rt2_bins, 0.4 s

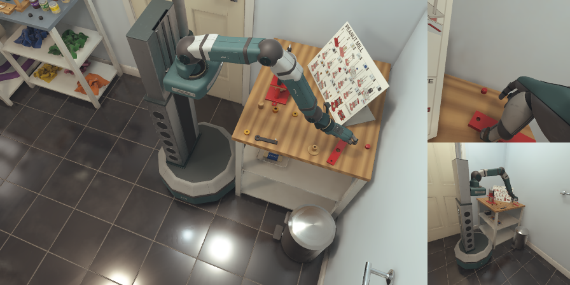R 782 27 810, 32 24 -92, 92 -32 23, 47, tips 15 3 124, 16 87 121, 6 43 75. Base. Camera 576 -885 2125, -23 45 -86, 93 37 -6

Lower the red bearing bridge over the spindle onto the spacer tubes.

0 117 102 117 120 170 127 170 128 134 119 128 124 122 128 128 128 128 128 128
